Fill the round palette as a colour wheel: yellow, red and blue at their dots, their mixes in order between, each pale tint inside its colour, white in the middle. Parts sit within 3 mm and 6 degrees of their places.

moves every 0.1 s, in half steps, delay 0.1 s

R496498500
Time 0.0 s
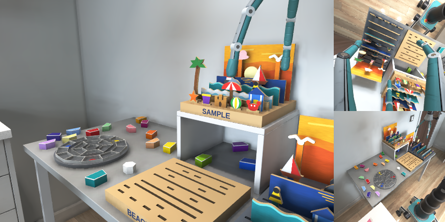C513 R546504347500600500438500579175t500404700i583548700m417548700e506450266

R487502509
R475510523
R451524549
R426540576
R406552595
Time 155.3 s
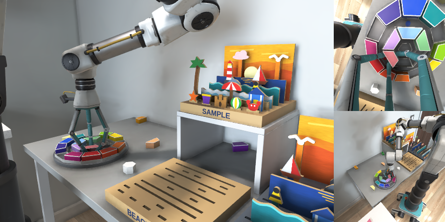C513 R436574439500600500568500573034t500479699i525514700m482509698e517468415

R501436520504482496500t500494500i504502500m495504500
R506430540508462492500t500492500m493505500e499432522
R516438571515434485500i502501500m493504501
R524452600519410475500i499500500m496503501
R529468620520392465500t500498500i499500499e459426548
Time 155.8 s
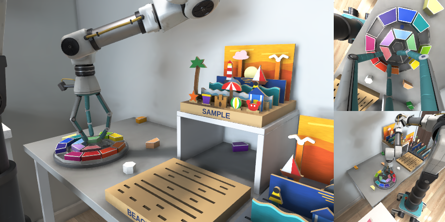C513 R438562448504600506548492588049t500470699i529516700m474514699e516455420

R530478632518382459500e449424551
R532486636515378451500
R534488638511380447500e450460539
R534490638507382440500e460496528
R534492638504384434500e467528520
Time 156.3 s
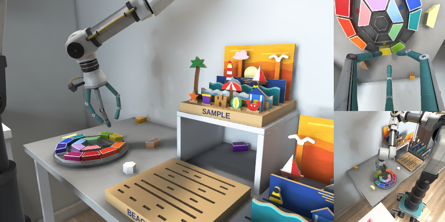C513 R446558477521594528463481591050t500468699i528516699m473515700e505444430

R536494636498388428500e467542518
R536492638496390424500e469552514
R534494638493394419500e469554512
R536496638489398413500e465568510
R536504638485404409500e455574511
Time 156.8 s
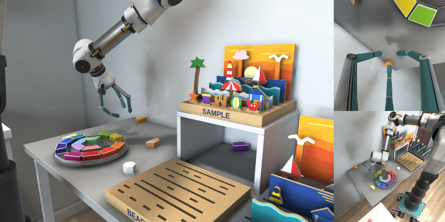C513 R455556507535580549408519536050t500468699i528516699m473515700e497454433

R536514636483410405500e452586507
R535532630479418405500e442600503
R533550618479428409500e432614496
R527562594480444423500e431612488
R518562565485460441500e437600484
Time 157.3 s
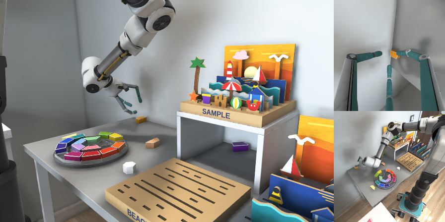C513 R464560536548560564436574478050t500468699i528516699m473515700e485474434

R510546535492476463500e457570485
hold
hold
hold
hold
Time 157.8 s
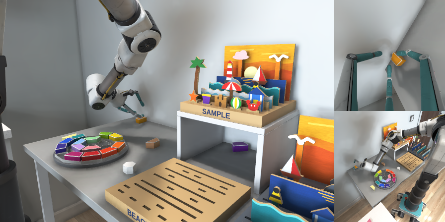C513 R466567543550553568457584466050t500468699i528516699m473515700e480482433

hold
R500508508498496494500
R501516516495492488500e472524498
R501528520493490484500e460540492
R501534516495492484500
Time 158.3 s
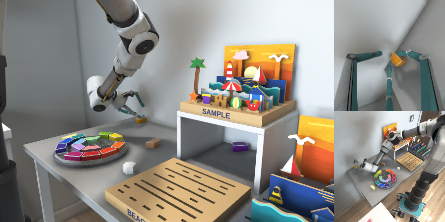C513 R466570545551552569462585463050t500468699i528516699m473515700e476485432

R499538512497492486500
R502534508497494490500e461538488
R500522504e474528493
R500512500
R500502500500500498500
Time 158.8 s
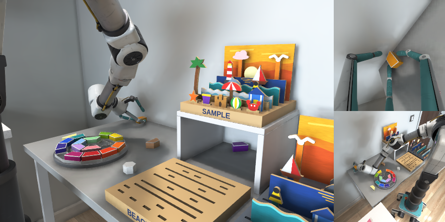C513 R467576547552550569470586460050t500468699i528516699m473515700e470492430

hold
hold
hold
Rt500505500i496497500m505497500
Rt500510500i491495500m510494500
Rt500511500i490494500m509495500
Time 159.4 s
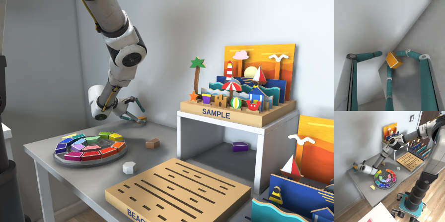C513 R467576547552550569470587460045t500471699i526515699m476514700e469492430

Rt500503500i495497499m505497499
Rt500503499i492496498m508496497
Ri492497497
Rt500506498i489495497m511495497
Rt500504499
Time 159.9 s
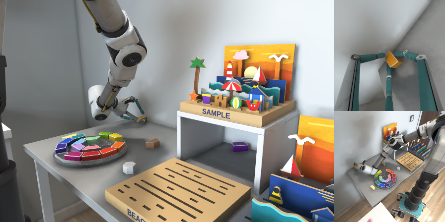C513 R467576547552550569470587460030t500480698i521510699m480509699e469492430

hold
Ri490497498
hold
hold
Rm510498498
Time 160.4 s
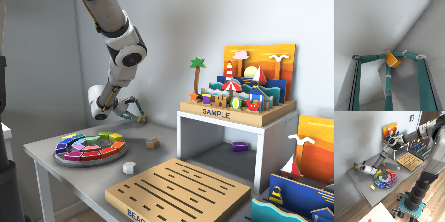C513 R467576547552550569470587460027t500484697i521508699m481507699e469492430

hold
hold
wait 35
R497494488
R494486470
R489476441
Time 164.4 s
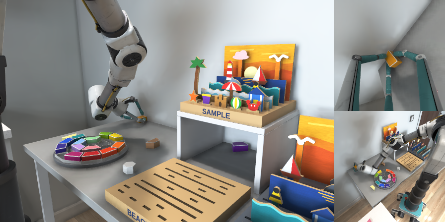C513 R467576546552550569470587460027t500484697i521508699m481507699e471491430

R487466411
R484464389
R483466375e586484475
R483486383
R485510405
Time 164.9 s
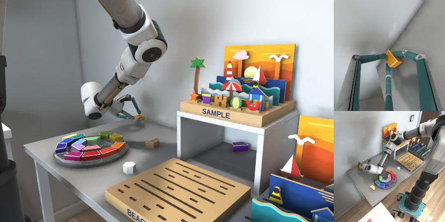C513 R464570527552550570470587460027t500484697i521508699m481507699e489488426

R490526437
R492532467
R495528486
R496520496
R498514498
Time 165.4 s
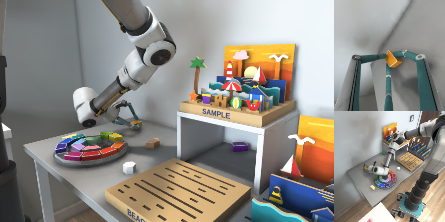C513 R463575516552550569470587460027t500484697i521508699m481507699e489492423

hold
hold
hold
hold
hold
